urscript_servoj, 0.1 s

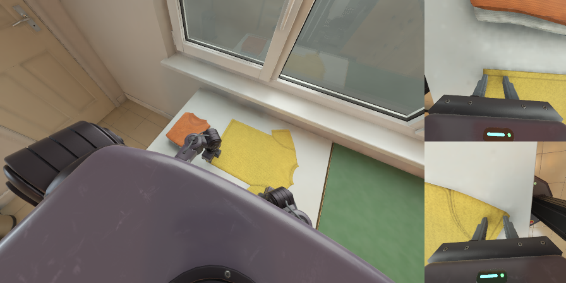R joints -29 11 -14 116 -33 -85 -39, 266 -139 21, 1 0 -100, -100 1 -1, 34. L joints -16 0 -1 105 -38 -90 -52, 352 174 21, -1 0 -100, 100 -1 -1, 34. Torso joints 805. Base. Camera 108 32 737, 41 23 -88, 49 -87 0
servoj([-0.5010, 0.1996, -0.2414, 2.0312, -0.5774, -1.4748, -0.6776]) # right
rq_move(176) # right
servoj([-0.2735, 0.0028, -0.0152, 1.8401, -0.6604, -1.5718, -0.9033]) # left
rq_move(177) # left
set_torso([0.805])
set_base([0.000, 0.000, 0.0000])

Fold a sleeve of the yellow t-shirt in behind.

servoj([-0.5007, 0.2008, -0.2413, 2.0291, -0.5773, -1.4727, -0.6774]) # right
servoj([-0.2736, 0.0069, -0.0185, 1.8362, -0.6589, -1.5667, -0.9006]) # left
set_base([0.000, 0.000, 0.0001])
